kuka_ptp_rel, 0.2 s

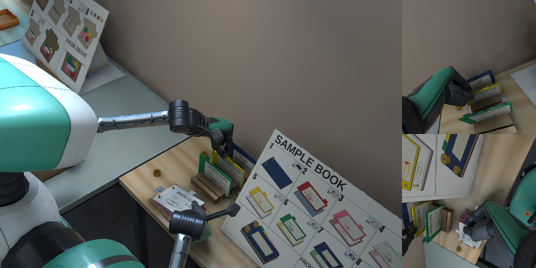R joints 10 8 -30 115 12 -73 148, 479 25 51, 55 78 -29, 8 -39 -92, 0, tips 15 39 124, 21 52 126, 4 51 124, -13 49 122, -28 49 110. L joints 55 28 -52 89 24 -64 55, 644 90 93, 14 -17 -98, -99 -7 -13, 0, tips 15 -39 124, 17 -52 126, 6 -44 72, -10 -40 64, -21 -39 57. Torso joints 221. Base. Camera -54 -510 1000, 52 52 -68, 73 -68 4

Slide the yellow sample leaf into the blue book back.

L: SET_middle({middle_x 0.0, middle_y -0.1, middle_z -2.2})
L: SET_ring({ring_x 0.1, ring_y -0.3, ring_z -1.8})
L: SET_little({little_x -0.3, little_y -0.5, little_z -1.5})
